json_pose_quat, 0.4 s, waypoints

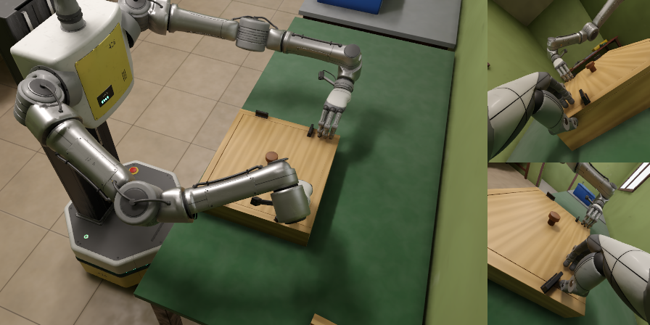R 760 -130 93, 0 7 -100, 0 100 7, 30, tips 15 28 134, 25 73 135, 6 74 135, -11 75 131. L 770 200 82, 0 -52 -86, 0 86 -52, 30, tips 15 -28 134, 25 -73 136, 7 -74 135, -11 -74 132. Base. Camera 857 -771 1064, -22 59 -77, 93 37 1
{"right": {"position": [0.760, -0.130, 0.093], "rotation": [0.001, 0.000, -0.999, -0.035], "gripper": 0.030, "thumb": [0.015, 0.028, 0.134], "index": [0.025, 0.073, 0.135], "middle": [0.006, 0.074, 0.135], "ring": [-0.011, 0.075, 0.131]}, "left": {"position": [0.770, 0.200, 0.082], "rotation": [0.001, -0.002, -0.963, 0.268], "gripper": 0.030, "thumb": [0.015, -0.028, 0.134], "index": [0.025, -0.073, 0.136], "middle": [0.007, -0.074, 0.135], "ring": [-0.011, -0.074, 0.132]}, "base": [0.000, 0.000, 0.000]}

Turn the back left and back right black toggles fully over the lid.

{"right": {"position": [0.751, -0.121, 0.093], "gripper": 0.029, "middle": [0.006, 0.075, 0.135]}, "left": {"position": [0.770, 0.196, 0.083], "rotation": [0.000, -0.004, -0.962, 0.272], "gripper": 0.012, "thumb": [0.018, -0.045, 0.130]}}
